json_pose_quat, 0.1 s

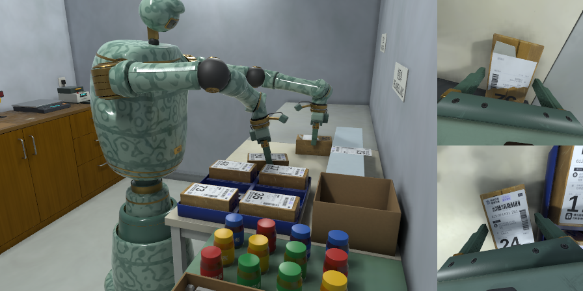R 488 70 66, 23 7 -97, 27 -96 0, 100. L 616 372 63, -7 0 -100, -8 100 0, 102. Base. Camera 744 -1073 475, -35 89 -30, 93 36 -2
{"right": {"position": [0.488, 0.070, 0.066], "rotation": [0.018, -0.984, -0.133, -0.119], "gripper": 0.100}, "left": {"position": [0.616, 0.372, 0.063], "rotation": [0.036, 0.043, -0.998, -0.001], "gripper": 0.102}, "base": [0.000, 0.000, 0.000]}

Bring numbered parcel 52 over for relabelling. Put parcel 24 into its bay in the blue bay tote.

{"right": {"position": [0.487, 0.070, 0.057], "rotation": [0.018, -0.984, -0.133, -0.120]}, "left": {"position": [0.616, 0.372, 0.053], "rotation": [0.033, 0.043, -0.999, -0.001]}}
